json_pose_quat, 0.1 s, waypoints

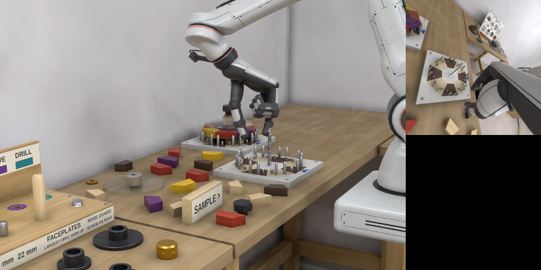R 444 68 145, -14 10 -99, -56 -83 -1, 23, tips 21 35 177, 22 97 178, 9 62 106, -14 57 94, -30 55 85. Base. Camera -291 1505 503, 52 -83 -22, -85 -53 -1
{"arm": {"position": [0.444, 0.068, 0.145], "rotation": [0.028, -0.952, 0.293, 0.080], "gripper": 0.023, "thumb": [0.021, 0.035, 0.177], "index": [0.022, 0.097, 0.178], "middle": [0.009, 0.062, 0.106], "ring": [-0.014, 0.057, 0.094], "little": [-0.030, 0.055, 0.085]}, "base": [0.000, 0.000, 0.000]}

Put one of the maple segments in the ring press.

{"arm": {"position": [0.462, 0.114, 0.125], "rotation": [-0.045, -0.940, 0.337, -0.009], "thumb": [0.021, 0.036, 0.177], "index": [0.021, 0.098, 0.178]}}
